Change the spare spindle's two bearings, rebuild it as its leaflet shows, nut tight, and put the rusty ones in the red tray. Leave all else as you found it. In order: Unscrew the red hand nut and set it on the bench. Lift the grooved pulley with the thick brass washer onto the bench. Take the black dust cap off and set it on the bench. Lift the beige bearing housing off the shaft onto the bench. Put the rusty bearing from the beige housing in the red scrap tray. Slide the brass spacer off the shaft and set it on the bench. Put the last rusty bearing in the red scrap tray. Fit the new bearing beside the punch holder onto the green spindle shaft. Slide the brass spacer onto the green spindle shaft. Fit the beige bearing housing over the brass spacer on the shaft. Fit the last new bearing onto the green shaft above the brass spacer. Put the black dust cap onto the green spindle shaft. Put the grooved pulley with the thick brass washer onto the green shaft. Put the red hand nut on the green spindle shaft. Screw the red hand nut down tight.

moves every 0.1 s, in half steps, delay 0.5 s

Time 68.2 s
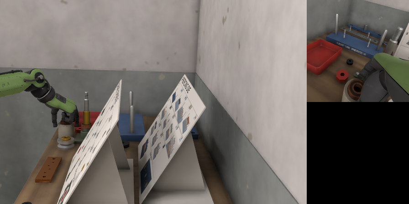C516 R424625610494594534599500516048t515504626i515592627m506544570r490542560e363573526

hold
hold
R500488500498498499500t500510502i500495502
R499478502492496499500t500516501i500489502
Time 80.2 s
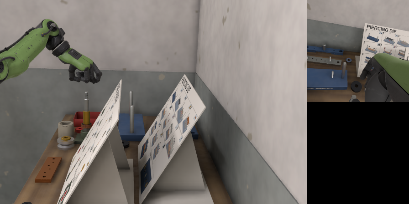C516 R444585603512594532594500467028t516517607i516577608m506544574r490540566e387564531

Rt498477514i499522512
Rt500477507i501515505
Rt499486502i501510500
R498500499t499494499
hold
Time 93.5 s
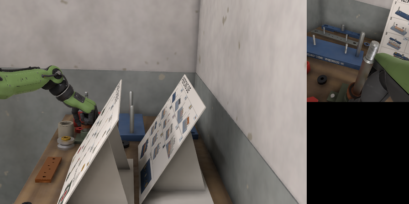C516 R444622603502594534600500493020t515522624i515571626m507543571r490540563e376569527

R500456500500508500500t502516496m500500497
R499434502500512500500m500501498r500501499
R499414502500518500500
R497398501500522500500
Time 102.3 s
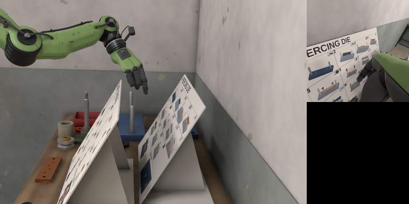C516 R493580571532594514539500408033t515514624i515580626m507544574r490540566e409546541

hold
B504500502
B515500507
B531500514
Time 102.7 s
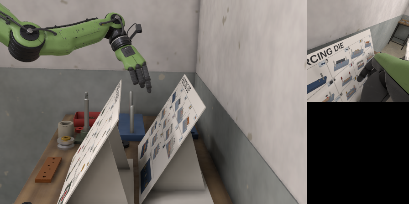C516 R496578566533594511533500405033t515514624i515580626m507544574r490540566e412543542

B546501521
B555501526
R504504511 B558502528
B554501525
B546501520
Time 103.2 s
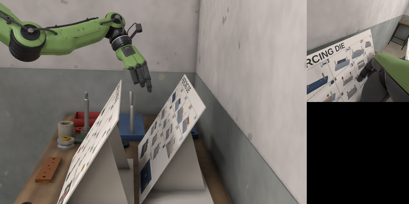C516 R496578568533594512533500406033t515514624i515580626m507544574r490540566e413543544

B532500513
R495496493 B515500508
hold
R496496491
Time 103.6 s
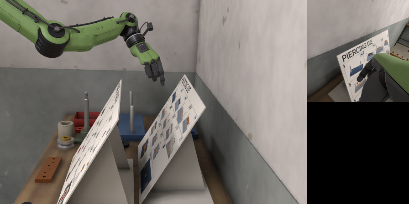C516 R508578601531594514540500408033t515514624i515580626m507544574r490540566e425543569

hold
R501500503500500500500
hold
hold
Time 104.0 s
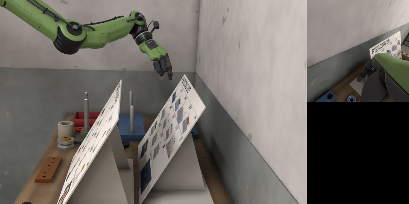C516 R514578622531594515544500410033t515514624i515580626m507544574r490540566e433543587

hold
hold
R498502499
R501514503e500514500
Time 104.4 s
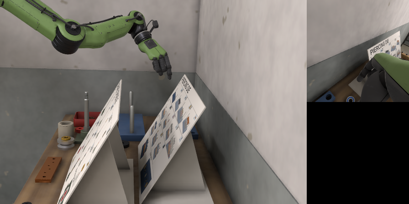C516 R513578620531594515543500410033t515514624i515580626m507544574r490540566e433543586

R501532503e500532500
R500546500e500546500
R500556500e498550499
R500558500e497550501
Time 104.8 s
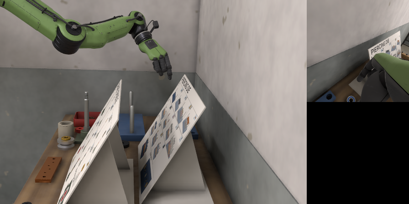C516 R513578620531594515543500410033t515514624i515580626m507544574r490540566e433543586

R500550500e500548500
R500544500e500546500
R500542500e500544500
R499534502e502542501
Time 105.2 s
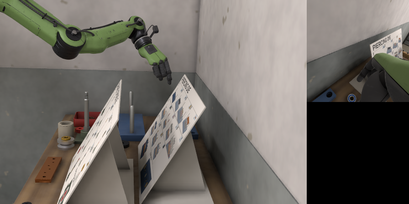C516 R513584621531594515543500410033t515514624i515580626m507544574r490540566e433549586

hold
R500502500
hold
hold
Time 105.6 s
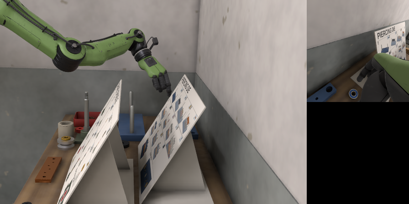C516 R513595621531594515544500410033t515514624i515580626m507544574r490540566e432559586

hold
R504514498
R509526493500498500500
R515544486500496500500
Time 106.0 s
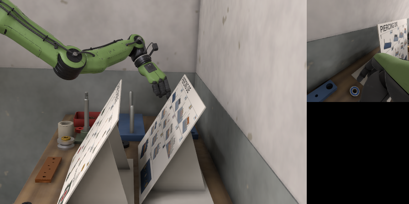C516 R513599621531594515543500410033t515514624i515580626m507544574r490540566e433564586

R521556480500494500500
R527570474500492500500
R528576472500490500500
R525570470500490500500
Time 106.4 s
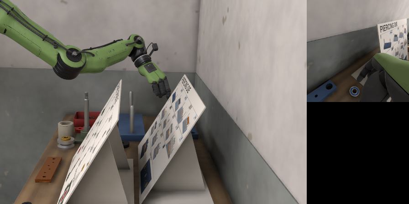C516 R513600620531594515543500410033t515514624i515580626m507544574r490540566e433565586

R517558471
R511548469
R507542469
R505534473
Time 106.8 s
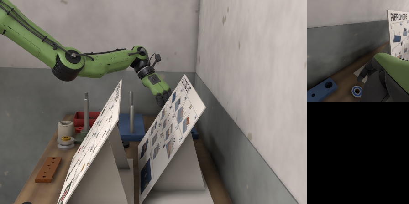C516 R517611617530594516547500412033t515514624i515580626m507544574r490540566e432566586

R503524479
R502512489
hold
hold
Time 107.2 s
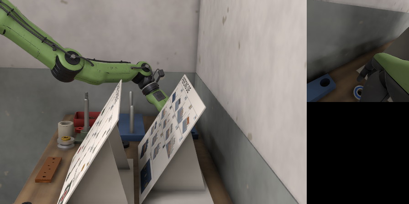C516 R522624610529594518551500414033t515514624i515580626m507544574r490540566e431567586

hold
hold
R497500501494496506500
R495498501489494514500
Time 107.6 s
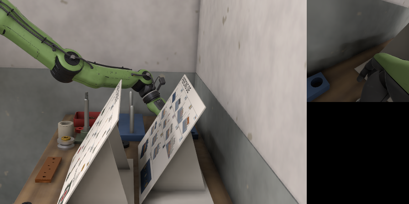C516 R522629606529594518551500414033t515514624i515580626m507544574r490540566e431567586

R491498504485490521500
R490496506484486523500
R489496503484480523500
R492496502484478519500
R490498501485476517500
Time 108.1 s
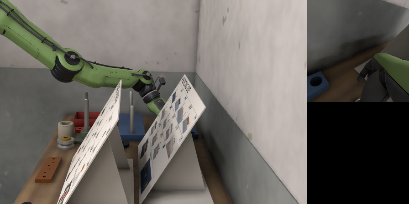C516 R522629606526595516552500415033t515514624i515580626m507544574r490540566e431567586

R491498504485474517500
R491498504485472514500
R492500502486472512500
R492502502486472512500
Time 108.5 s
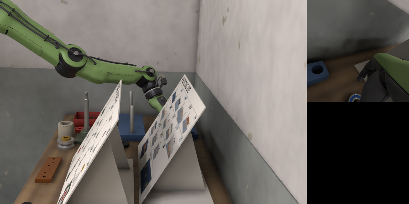C516 R519629606509599507562500421033t515514624i515580626m507544574r490540566e433564591

R493504503487472511500
R495512504489472507500
R496524502492476505500
R496528502497482501500
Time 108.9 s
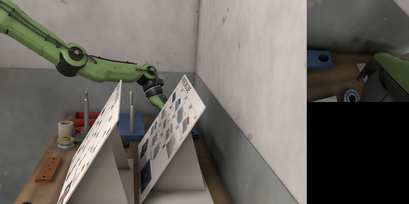C516 R517628607498600497575500434033t515514624i515580626m507544574r490540566e433563592

R497526501498486499500
R499516502
hold
hold
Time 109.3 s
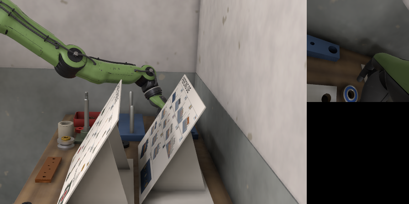C516 R516630607493599488587500451033t515514624i515580626m507544574r490540566e433564592

hold
R502500501500500500500t500508500i500491500
R502500501500498500500t500512500i500488500
Rt500512500i500487500
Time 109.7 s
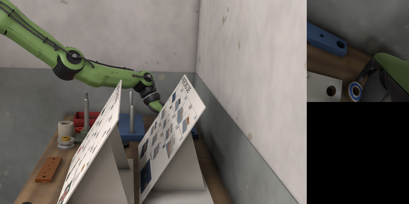C516 R515634607494599486591500458033t515514624i515579626m507544574r490540566e431566591

Rt500499500i500497500
Rt500503499i501492498m500500499r500500499
Rt501510498i502487497m500500497r500500497
Rt501515497i502485496
R499498502500502500500t501515497m500500497r500500497
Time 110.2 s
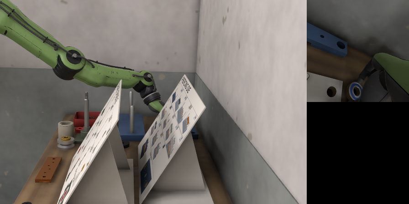C516 R516634607494599486591500459022t515521625i515573626m507544574r490540566e431566591

R499486502500506500500i501487497m500500497r500500497
R501468503500512500500t500510498i501492498m500500497r500500497
R494446510500518500500t500508499i501493499m500500497r500500497
R484436523500518500500m500500497r500501497
R468444542500506500500m500500497
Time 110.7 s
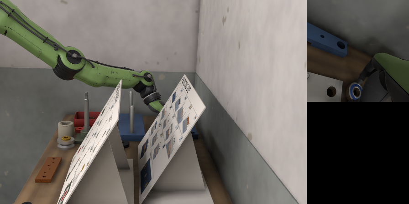C516 R516634607494599486591500459022t515520625i515570626m507544572r490541564e431566591

R455458560500494500500t501510498i501490498m500500497
R448470569499482502500t501511498i501488498r500501499
R451474566499476502500t501513497i501487497m500501498r500501498
R462482552499478502500t501514497i502485496
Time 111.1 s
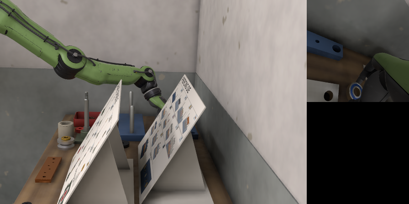C516 R515629608493599487588500452022t515521624i515571626m507544568r490541560e432565591

R477488535500484500500t501516497i502484496
R489496519r500501500
hold
hold
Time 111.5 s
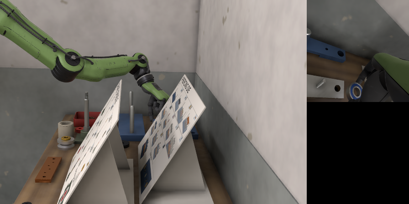C516 R507619619493599487588500453021t515521624i515571626m507544564r490542558e430568590

hold
R499494502500500500500
R500482500e500484500
R500466500e500466500
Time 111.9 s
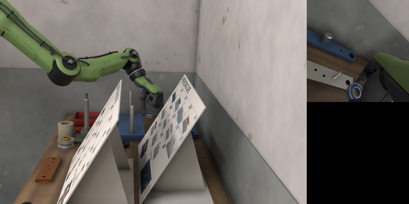C516 R502616626495599486593500464021t515521624i515570626m507545563r490543556e428571589

R500450500e500454500
R498442499e503452499
R498442499e503452499
R498448499e500452500
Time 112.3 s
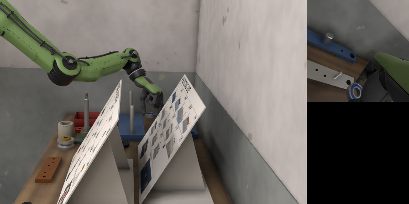C516 R502616626495599486593500464021t515521625i515570626m507545563r490543556e428571589

R500454500e500454500
R500458500e499454502
R498468499e497460501
hold
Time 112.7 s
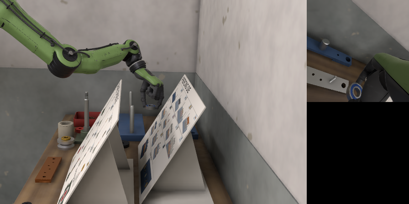C516 R502607626495599486593500464021t515521625i515570626m507545563r490543556e428562589

hold
hold
hold
hold
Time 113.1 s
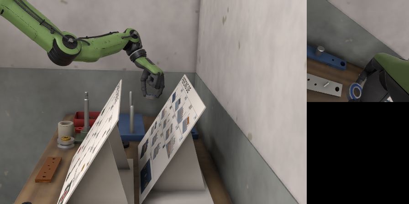C516 R502597626495599486593500464021t515521625i515570626m507545563r490543556e428553589

hold
R499498502 B491500496
B477500490
B461501482
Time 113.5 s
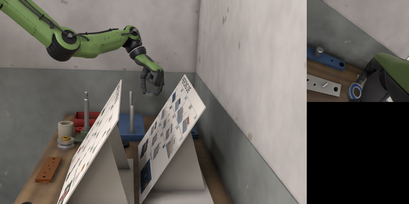C516 R502596626495599486593500464021t515521625i515570626m507545563r490543556e428550589

B450501476
R495494488 B442502474
B442501475
B447501477
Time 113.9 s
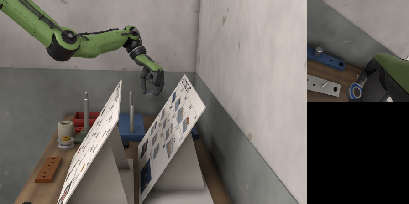C516 R501596625494599486593500464021t515521625i515570626m507545563r490543556e427550588

B458501482
R501500507 B473501487
hold
hold
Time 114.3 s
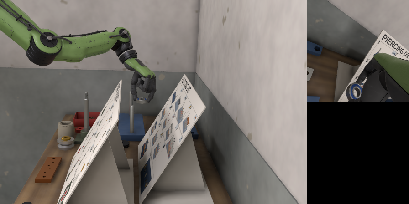C516 R492595593494599486591500458021t515521625i515570626m507545563r490543556e417550566

hold
hold
hold
hold
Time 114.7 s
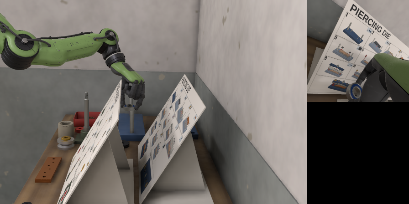C516 R484595571493599487589500454021t515521625i515570626m507545563r490543556e407550545

hold
hold
R490508502497498501500
R476516500497494503500
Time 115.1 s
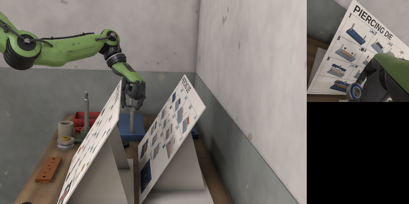C516 R485596574493599486589500454021t515521625i515570626m507545563r490543556e407550545

R456528500495488502500
R443534501492480503500
R438540501491472505500
R440540502492468503500
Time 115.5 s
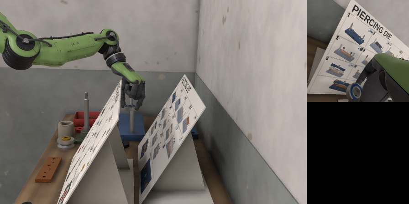C516 R484595573493599487589500454021t515521625i515570626m507545563r490543556e407550545

R446536502492466503500
R451532502493464501500
R457528503495464502500
R457528503495466502500
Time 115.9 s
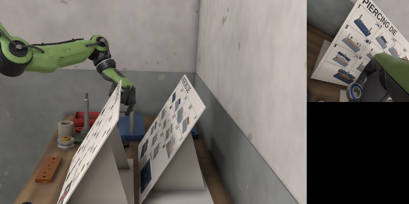C516 R475601573493598481593500464021t515521625i515570626m507545563r490543556e402554540

R457526503496466500500
R456526500496464500500
R453526497496464500500
R450528495497466501500
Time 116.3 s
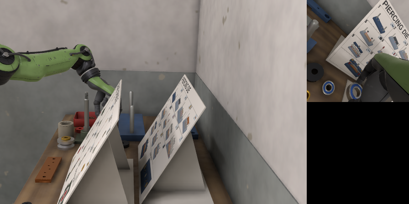C516 R465608573497597475599500488021t515521625i515570626m507545563r490543556e395559531

R442530492500466500500
R437532489504466502500
R428538485507470503500
R423542485513476506500
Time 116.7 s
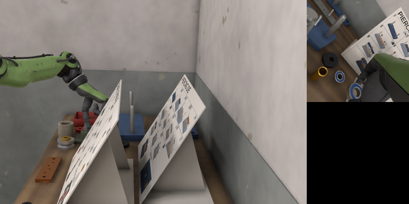C516 R456614572504596471599500513021t515521625i515570626m507545563r490543556e389560522

R428544485516486507500
R440540488518494508500
R460538491512494508500
R478538495506492505500
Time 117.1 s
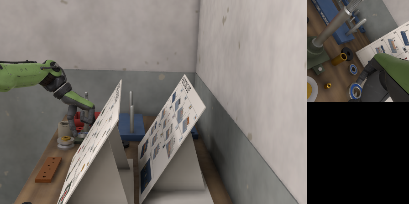C516 R445620570511596473593500537021t515521625i515570626m507545563r490543556e382559512

R492534499504492502500
R496526500502494501500
R497512501500496500500
hold
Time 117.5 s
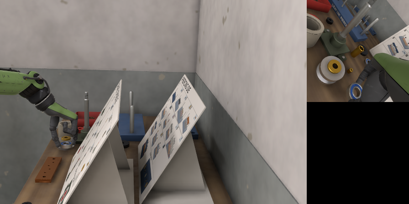C516 R432628568508599485589500545021t515521625i515570626m507545563r490543556e374556502

hold
R500500500t501512498i501489498
Rt500504499i500496499
Rt500499500i500501500
